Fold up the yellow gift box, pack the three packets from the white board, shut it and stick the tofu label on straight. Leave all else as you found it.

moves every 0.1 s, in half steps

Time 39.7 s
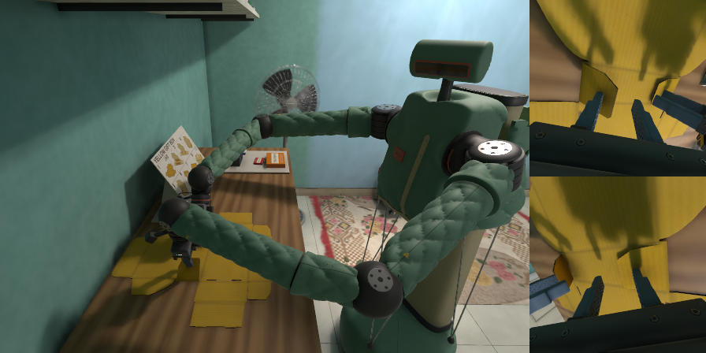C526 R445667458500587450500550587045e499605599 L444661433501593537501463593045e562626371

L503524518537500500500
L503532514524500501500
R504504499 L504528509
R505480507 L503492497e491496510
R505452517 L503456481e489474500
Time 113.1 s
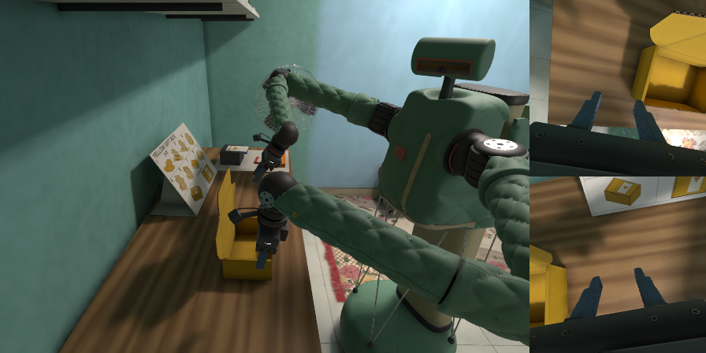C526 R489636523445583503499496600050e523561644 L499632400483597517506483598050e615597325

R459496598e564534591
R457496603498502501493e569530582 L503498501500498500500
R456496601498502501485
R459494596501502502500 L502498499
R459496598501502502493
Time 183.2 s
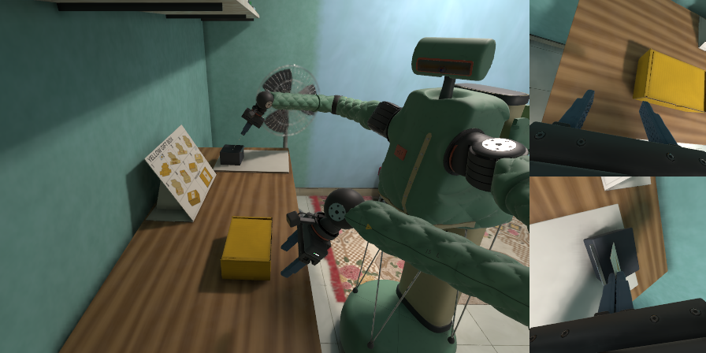C526 R469627638446584506417445509000e606604699 L513632397443581516504483598070e647600317

R507414454
R510438423
R512464405
R512480396500498500500
R513492393
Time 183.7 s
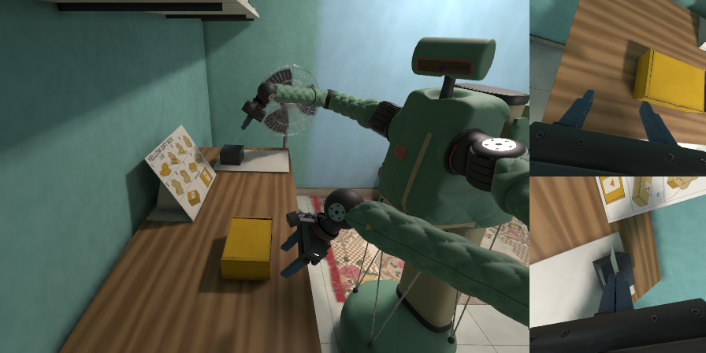C526 R471616615446584506417445509000e594596696 L513632397443581516504483598070e647599317

R515496397
R516498395
R515500397500498500500
R513500393
R514498395e418444462
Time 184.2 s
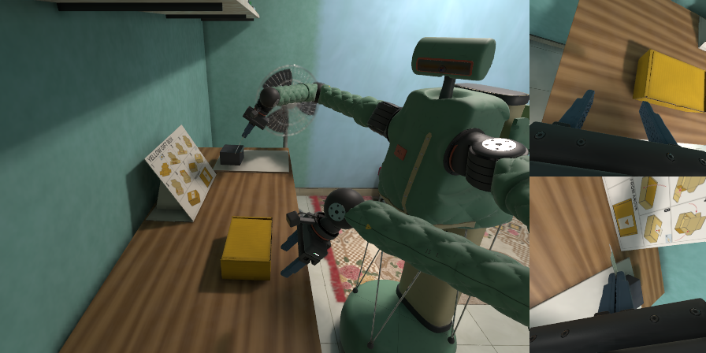C526 R475617586446584506417445508000e575584690 L513632397443581516504483598070e647599317

R513498393499498503500
R513496398 L504498499
R515500397
R514498395501498502500e409444433
R513498393e408446427
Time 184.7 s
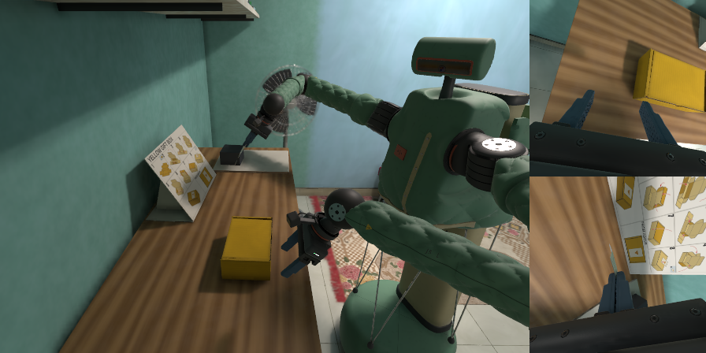C526 R478617558444583506418444507000e552570675 L513632397443581516504483598070e648599317

R515498397499498503500e415450422
R514500395499498503500e415454416
R513498398500498504500e418460412
R514498395500498504500e418462403
R514498395500498504500e423464399
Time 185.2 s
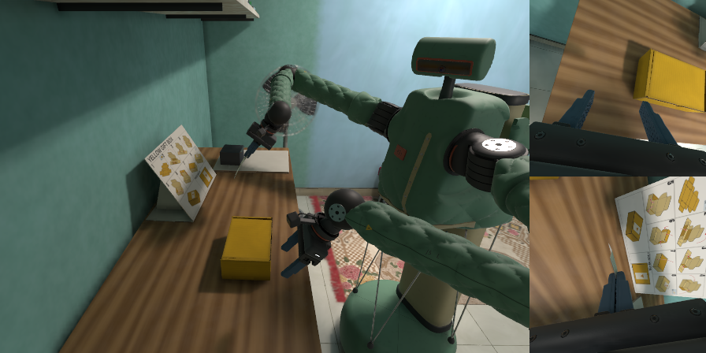C526 R481617528441581505420441506000e531557653 L513632397443581516504483598070e648599317

R514500395500498504500e427468391
R513500398500498506500e433474391
R513498398500498506500e437478392
R514498400499498507500e444480387
R513500398499498509500e447486383
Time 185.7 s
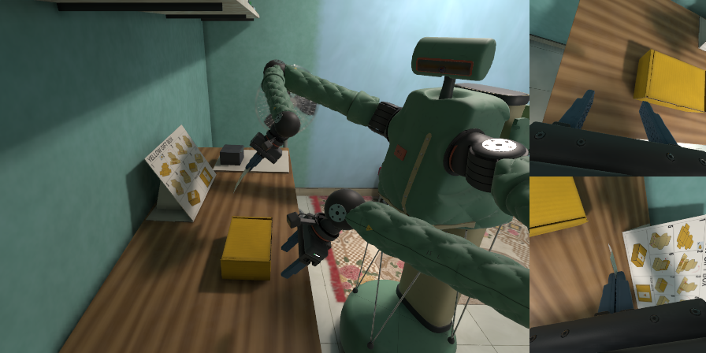C526 R485618499436577504423436504000e514549624 L513632397443581516504483598070e648599317

R515500397499498509500e453490381
R513500398499498509500e460490378
R514498400500498511500e466492378
R514502400500498511500e470498376
R514506400500498511500e474504377
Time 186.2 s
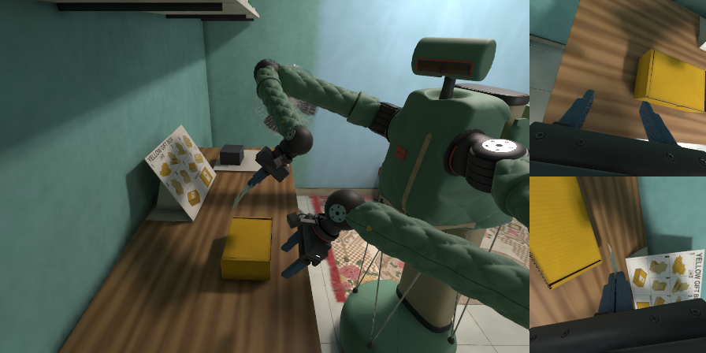C526 R488619470429571504429429503000e504545591 L513632397443581516504483598070e648599317

R512516405501498513500e480510379
R511530414499498513500e483518388
R509540447
R505540481
R501524502
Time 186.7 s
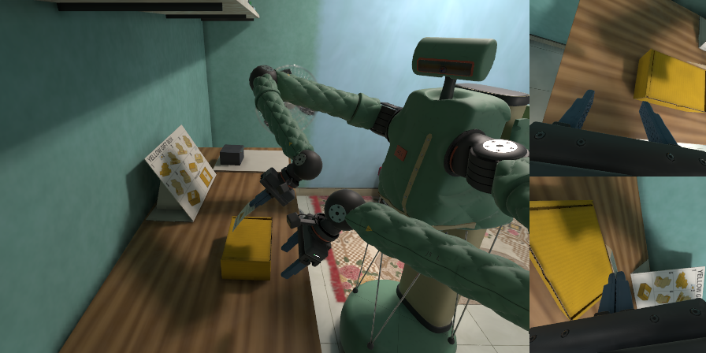C526 R490628455425566503434425503000e501549568 L513632397443581516504483598070e647599317

hold
hold
hold
hold
R501498502
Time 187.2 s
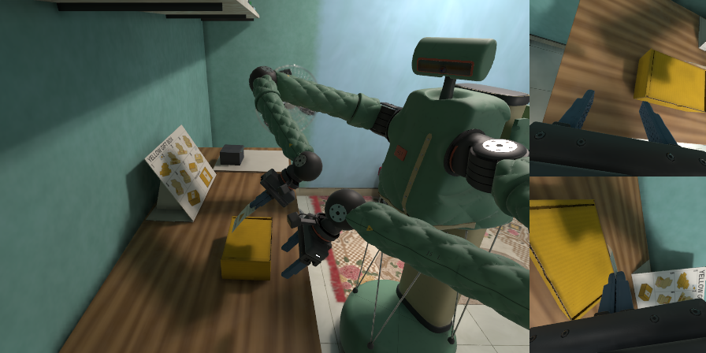C526 R490629455425566503434425503000e500549568 L513632397443581516504483598070e648599317

R500498504
R500500506
R500498506
hold
hold
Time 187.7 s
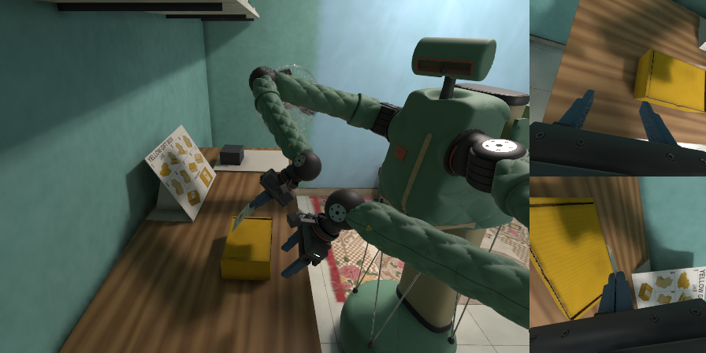C526 R490629455425566503434425503000e500550569 L513632397443581516504483598070e647599317

hold
R500516500
R498534501501502502500
R501530502
R505520502
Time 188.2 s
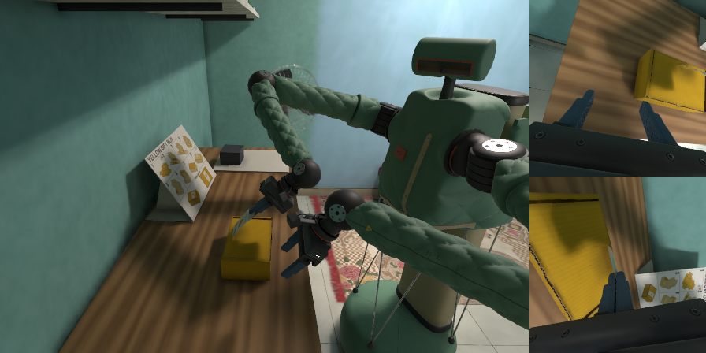C526 R489635455424565504435424503000e499553566 L513632397443581516504483598070e647599317

R514514503
R520518503e497512482
R524524501
R523528499
R520532501
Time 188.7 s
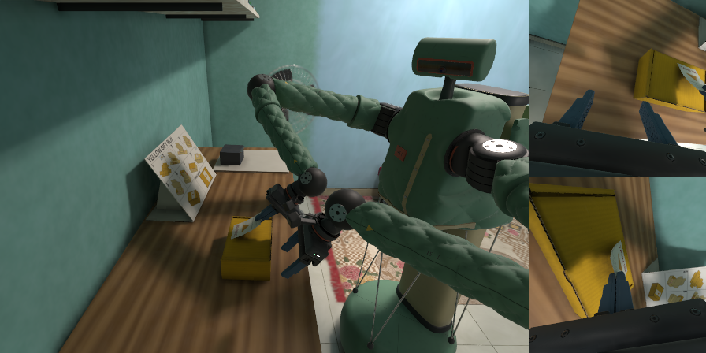C526 R495642455424565504435424503000e499556563 L513632397443581516504483598070e647599317

R518534501
R514530503
R510524503
R505516502
R503506503500500500510
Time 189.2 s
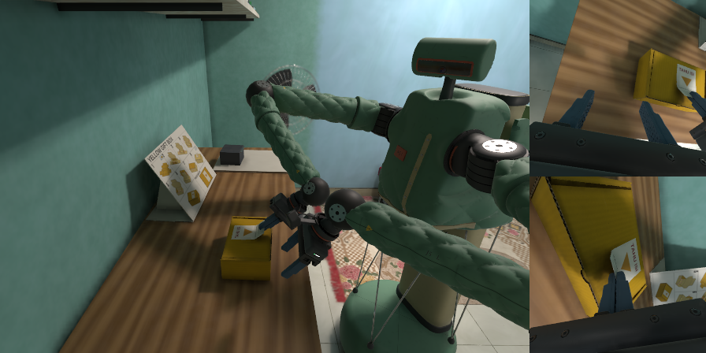C526 R497649455424565504435424503000e497562560 L513632397443581516504483598070e647599317

R503496503500500500507
R501492502500500500515
R501492502
Re500498494
hold
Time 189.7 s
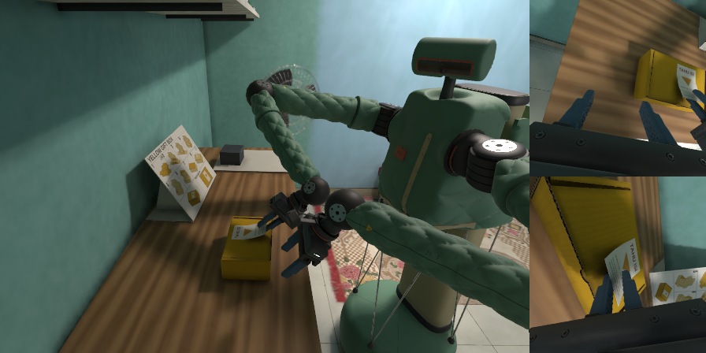C526 R497649455424565504435424503015e498561560 L513632397443581516504483598070e647599317

hold
hold
hold
hold
hold
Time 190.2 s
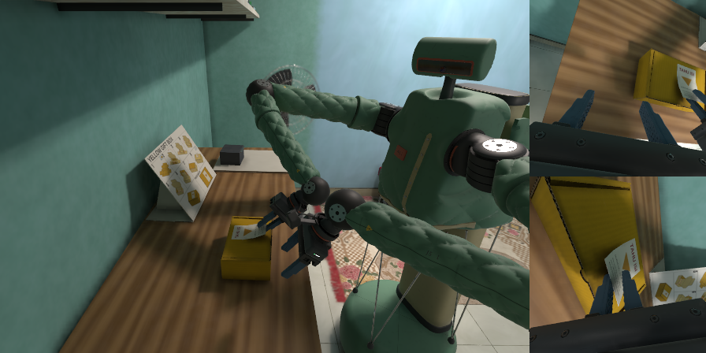C526 R497649455424565504435424503015e498561560 L513632397443581516504483598070e647599317

hold
hold
hold
R518496501
R533494502
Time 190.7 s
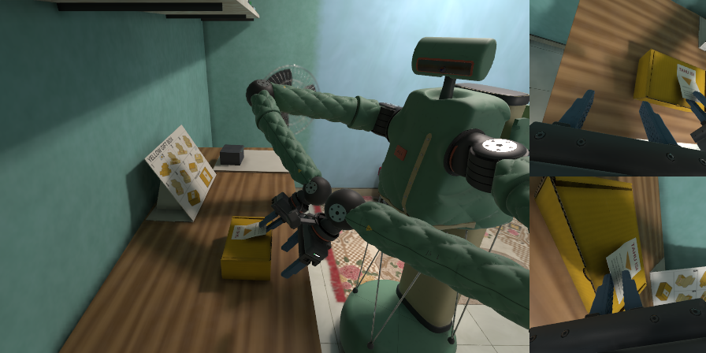C526 R500649455424565504435424503015e498561559 L513632397443581516504483598070e647599317

R541490501
R537486500501500497500
R510492504500500483500
R481498507498500468500e496514549
R467502509496500463500e496518555
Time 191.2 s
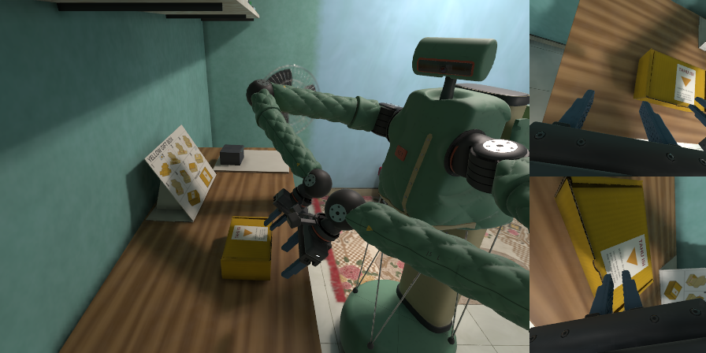C526 R502647455435576504424435503015e497561563 L513632397443581516504483598070e647599317

R469502508496500463500
R469502508498500462500
R474504506499500464500
R484508504497500477500
R494514502
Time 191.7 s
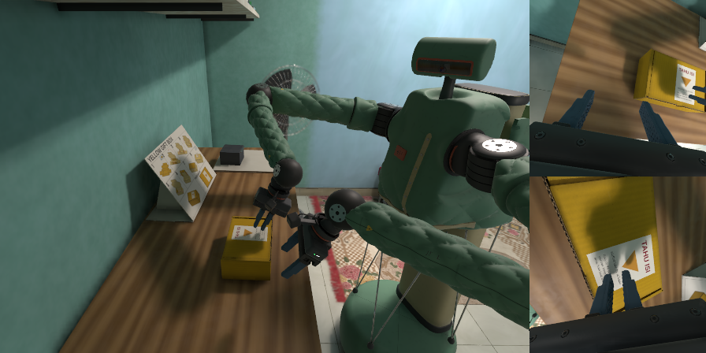C526 R495650456459591502409459504015e497567575 L513632397443581516504483598070e648599317

R503518501
R503518501
R501510504
R501500504
R497488503
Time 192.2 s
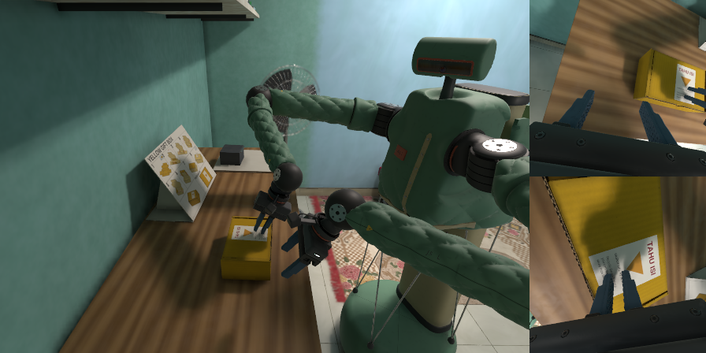C526 R495652456459591502409459504015e496569575 L513632397443581516504483598070e648599317

R487478505
R463482504e501496502
R446496504e500504500
R463510504
R486516503
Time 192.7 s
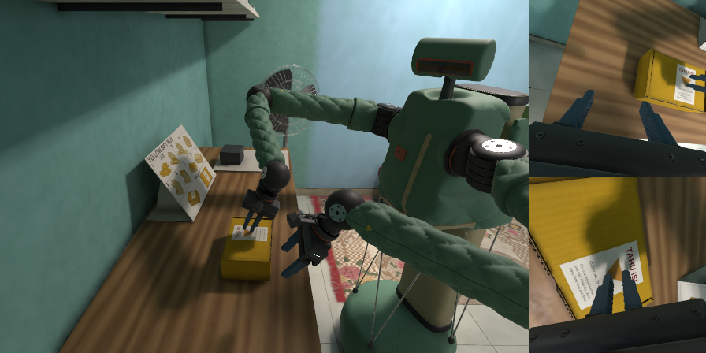C526 R486652456459591502409459504015e497569577 L513632397443581516504483598070e648599317

R501510502
R501500504
R497488503
R488478503
R463482504
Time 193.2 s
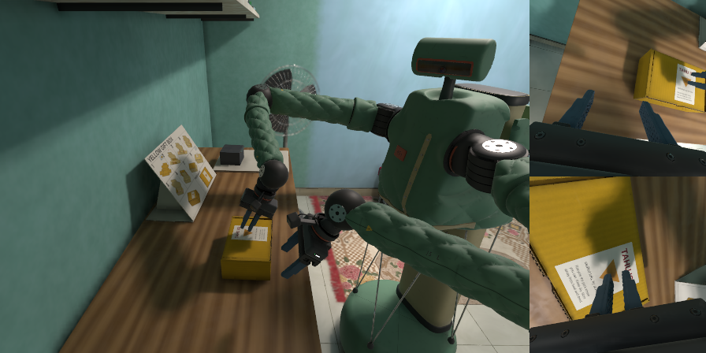C526 R484650456459591502409459504015e497568577 L513632397443581516504483598070e648599317

R445498507
R461510505e497514493
R488514503e497510488
R501508502
R501500502
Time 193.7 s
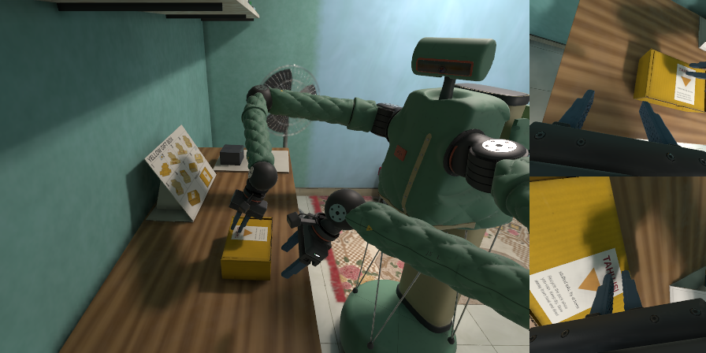C526 R476652457459591502409459504014e497569578 L513632397443581516504483598070e648599317

R497490503
R495472504500500500505
R501438508
R516414517500500500518e508462514
R539418534e511460528
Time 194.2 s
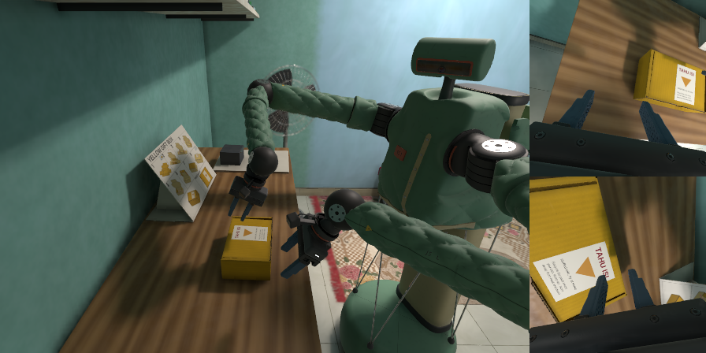C526 R478638459459591502409459504033e498564581 L513632397443581516504483598070e648599317

R558436552500500500513e513470542
R564458563e512482551
R571470569500500500513e513488553
R573478570e514490552
R572480568501500497511
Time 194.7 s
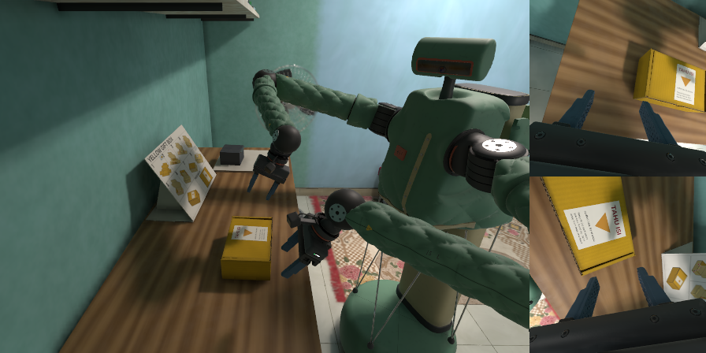C526 R496629477459591502409459504069e502556597 L513632397443581516504483598070e648599317

R575478569
R572480566
R560486558e516492539
R546490544e511494528
R525494525
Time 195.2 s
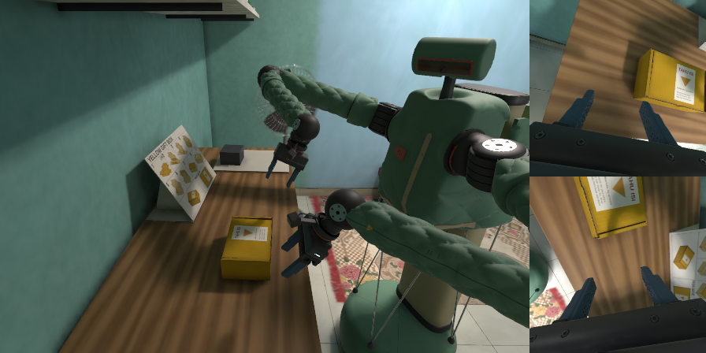C526 R512625491459591502409459504070e507553611 L513632397443581516504483598070e648599317

hold
hold
R503498501
hold
hold
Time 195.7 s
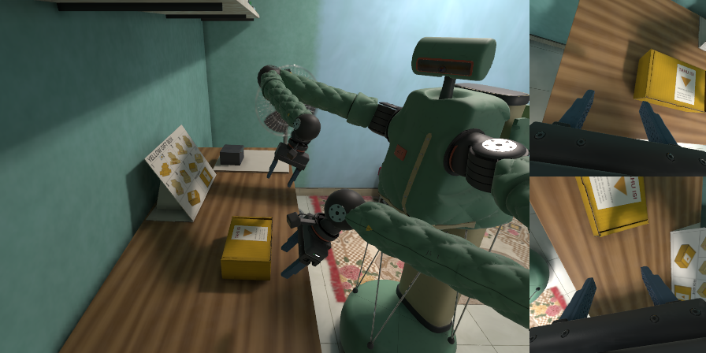C526 R512625491459591502409459504070e507553611 L513632397443581516504483598070e648599317

hold
R501498504
hold
hold
hold
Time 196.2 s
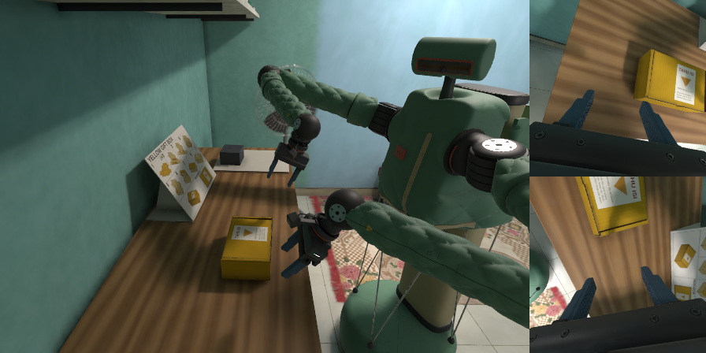C526 R512625492460591502409459504070e507553612 L513632397443581516504483598070e648599317

hold
hold
hold
hold
hold
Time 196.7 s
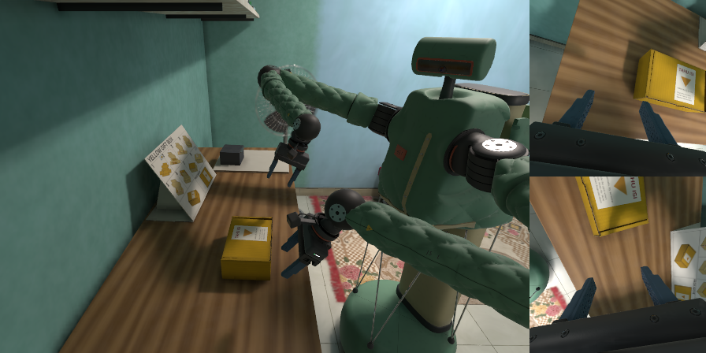C526 R512625492460591502409459504070e507553612 L513632397443581516504483598070e648599317

done
